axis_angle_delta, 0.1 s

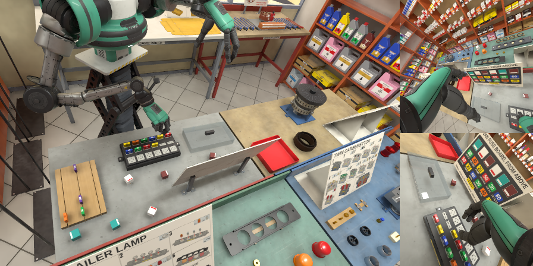R 355 -147 152, 0 -1 -100, 100 2 0, 29, tips 15 25 124, 23 69 125, 6 68 126, -10 40 66, -21 39 60. L 491 -83 554, 0 0 -100, -100 0 0, 96, tips 15 12 123, 21 -106 124, 4 -106 125, -13 -107 122, -28 -104 102. Base. Camera 710 -684 871, -20 64 -74, 86 48 19

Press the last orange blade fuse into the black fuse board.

right position: -0.7 -5.1 -0.7; rotation: 0.00 0.00 -1.00 7.4; thumb: 0.0 0.0 0.0; index: 0.0 0.0 0.0; middle: 0.0 0.0 0.0; ring: 0.0 0.0 -0.1; little: 0.0 0.0 -0.1
left position: -0.1 -0.2 0.0; rotation: 0.92 -0.37 -0.11 0.1
base: 0.0 0.0 0.0
